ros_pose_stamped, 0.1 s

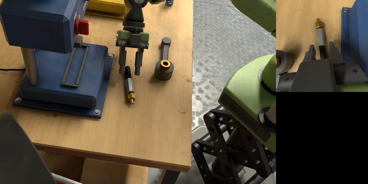R 334 388 917, -54 45 -71, 52 84 14, 40. Camera -172 858 1689, 43 -45 -78, -62 -78 10
pose: {position: {x: 0.3336, y: 0.3879, z: 0.9167}, orientation: {x: -0.227, y: -0.896, z: -0.166, w: 0.343}}
gripper: {position: 0.0400}

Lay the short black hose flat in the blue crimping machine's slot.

pose: {position: {x: 0.3314, y: 0.3885, z: 0.9074}, orientation: {x: -0.227, y: -0.897, z: -0.166, w: 0.342}}
